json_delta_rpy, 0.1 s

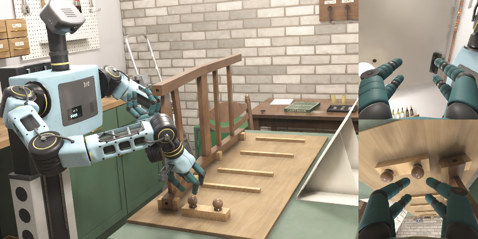R 567 -93 108, 9 47 -88, -98 20 0, 28, tips 19 -22 131, 19 22 131, -19 22 131, -19 -22 131. L 286 131 339, -23 0 97, -97 0 -23, 58, tips 19 37 131, 19 -37 131, -19 -37 131, -19 36 131. Base. Camera 1145 -1268 599, -44 87 -22, 90 44 -7

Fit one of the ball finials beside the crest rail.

{"right": {"position": {"x": -0.1, "y": -1.2, "z": -7.3}}, "left": {"grip": 0.52}}
